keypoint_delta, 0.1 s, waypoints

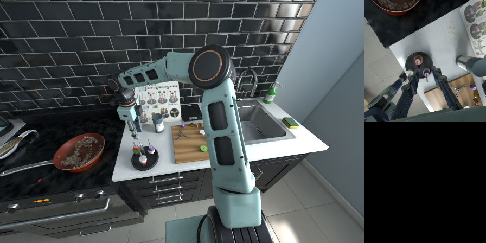R -233 485 455, -1 100 1, 6 -1 100, 39. Base. Camera 670, 0 67 74, 100 0 0

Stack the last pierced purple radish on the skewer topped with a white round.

R572495565491499505510499493 B500501500
